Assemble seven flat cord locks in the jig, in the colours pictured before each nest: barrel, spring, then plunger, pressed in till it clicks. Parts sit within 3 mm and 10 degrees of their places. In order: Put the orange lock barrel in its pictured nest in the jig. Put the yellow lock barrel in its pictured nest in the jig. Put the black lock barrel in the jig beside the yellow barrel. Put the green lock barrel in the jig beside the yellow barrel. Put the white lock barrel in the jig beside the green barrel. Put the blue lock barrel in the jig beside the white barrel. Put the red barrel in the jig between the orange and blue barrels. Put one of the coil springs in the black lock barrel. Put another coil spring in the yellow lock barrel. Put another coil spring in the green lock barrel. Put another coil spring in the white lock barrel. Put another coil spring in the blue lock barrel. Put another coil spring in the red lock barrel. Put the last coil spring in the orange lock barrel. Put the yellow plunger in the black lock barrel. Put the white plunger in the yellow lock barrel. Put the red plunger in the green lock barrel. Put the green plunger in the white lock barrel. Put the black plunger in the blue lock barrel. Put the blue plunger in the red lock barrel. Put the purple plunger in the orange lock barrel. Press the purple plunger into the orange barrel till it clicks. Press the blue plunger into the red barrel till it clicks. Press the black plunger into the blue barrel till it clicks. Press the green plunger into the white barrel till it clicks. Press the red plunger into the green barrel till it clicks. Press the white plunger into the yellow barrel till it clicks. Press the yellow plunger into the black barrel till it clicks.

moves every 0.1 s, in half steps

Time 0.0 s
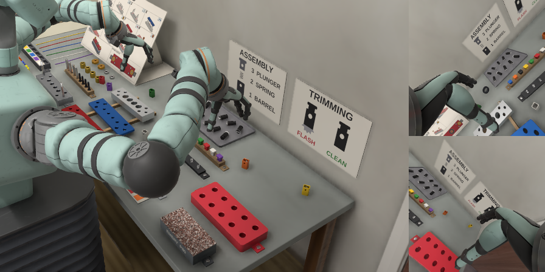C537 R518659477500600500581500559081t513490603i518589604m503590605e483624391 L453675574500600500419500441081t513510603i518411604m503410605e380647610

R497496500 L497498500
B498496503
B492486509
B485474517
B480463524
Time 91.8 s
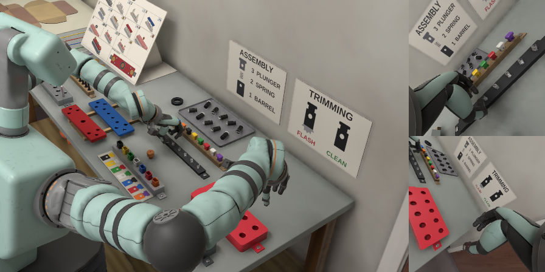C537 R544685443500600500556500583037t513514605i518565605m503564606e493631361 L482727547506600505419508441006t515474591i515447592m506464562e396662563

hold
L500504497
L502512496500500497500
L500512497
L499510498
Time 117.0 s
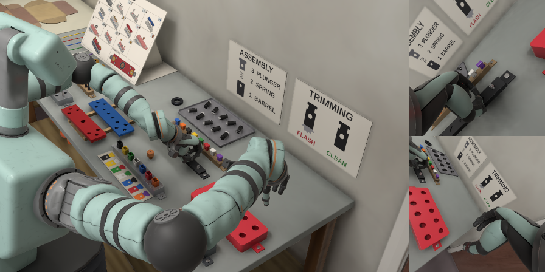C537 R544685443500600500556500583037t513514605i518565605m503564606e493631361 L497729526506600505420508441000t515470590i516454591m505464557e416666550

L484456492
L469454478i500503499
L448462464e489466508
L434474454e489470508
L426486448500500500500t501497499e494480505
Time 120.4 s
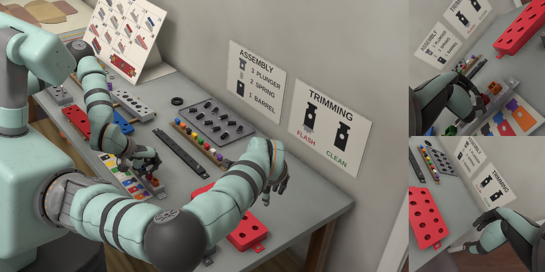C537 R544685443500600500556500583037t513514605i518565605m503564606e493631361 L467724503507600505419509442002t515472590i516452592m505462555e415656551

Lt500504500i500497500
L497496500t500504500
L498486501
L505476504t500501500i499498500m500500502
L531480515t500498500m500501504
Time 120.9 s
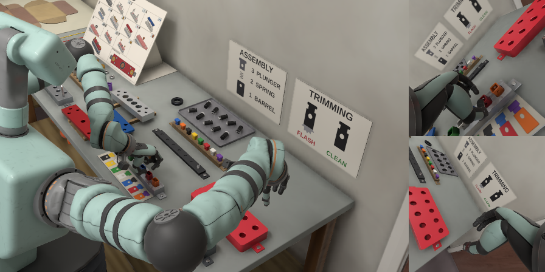C537 R544685443500600500556500583037t513514605i518565605m503564606e493631361 L468721504507600505419509442008t515476590i516449592m505462555e414655551

L557490527m500501506
L575496537
L584498543m500500504
L585500541499498498500
L581500539
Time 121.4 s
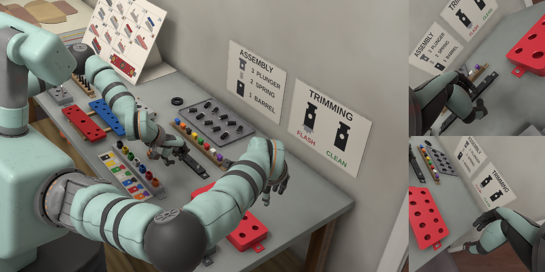C537 R544685443500600500556500583037t513514605i518565605m503564606e493631361 L487721513507600505419508441006t515474590i515447592m505464561e416659550

L567508533
L550518528
L530522517
L512524506
L501516502
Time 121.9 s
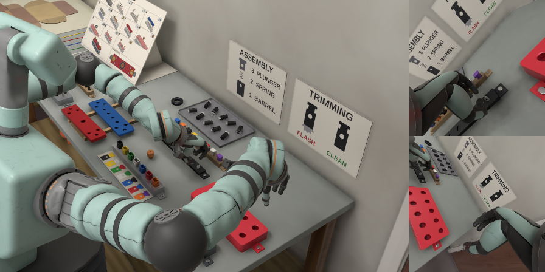C537 R544685443500600500556500583037t513514605i518565605m503564606e493631361 L502726520507600505420508441006t515474590i515447592m505463562e420665546

L497506500
L497502500
L497500500500500500500
hold
hold
hold
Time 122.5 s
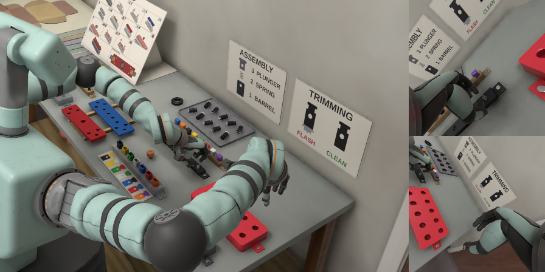C537 R544685443500600500556500583037t513514605i518565605m503564606e493631361 L502728520507600505420509441006t515474590i515447592m505463562e420666546

L500502497
L504510495
L502512496500502500500
L499508498
L497504500
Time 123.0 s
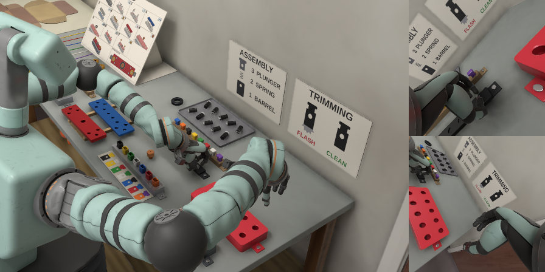C537 R544685443500600500556500583037t513514605i518565605m503564606e493631361 L503731519507600505419508442006t515474590i515447592m505463562e421668545

hold
L497498500
L497498500
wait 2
Lt500498500i500503499
Lt500496500i501506499
hold
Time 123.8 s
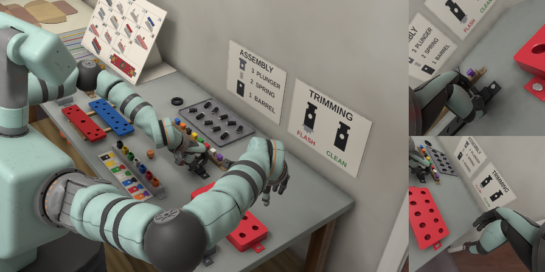C537 R544685443500600500556500583037t513514605i518565605m503564606e493631361 L503731519507600505419508442002t515472590i515451591m505463562e421669545

Lt500497500i501505500
Lt500497500i500505500
Lt500501499i500501499
Lt500499498i500502498m500500498
Lm500500497
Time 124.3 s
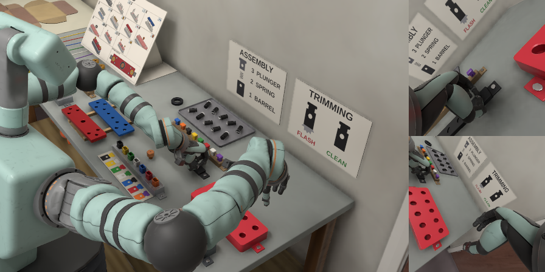C537 R544685443500600500556500583037t513514605i518565605m503564606e493631361 L503731519507600505419509442000t514471590i516454591m506463561e421669545

Lt501496499i501503499
L497494500m500500497
L497488500m500500497e505488496
L497480500i500503499e503484498
L496474498m500500497
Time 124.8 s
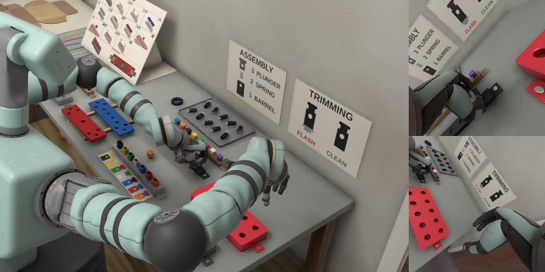C537 R544685443500600500556500583037t513514605i518565605m503564606e493631361 L503729519507600505419509442000t515470590i516454591m506463557e421666545

L488464494
L478454487t500496498i500504498
L459458471
L439468455501498502500
L429480448
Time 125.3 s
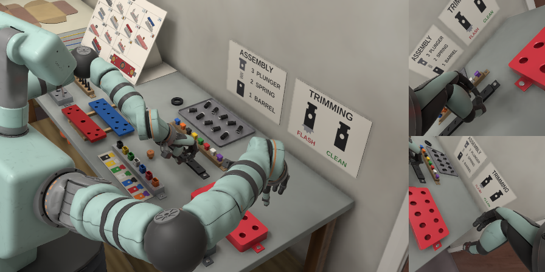C537 R544685443500600500556500583037t513514605i518565605m503564606e493631361 L494720513507600505419509441000t514470590i516454592m506463555e419659547

L426492448
L432496451500500500500e504480495
L438498456
L448500464
L459502471
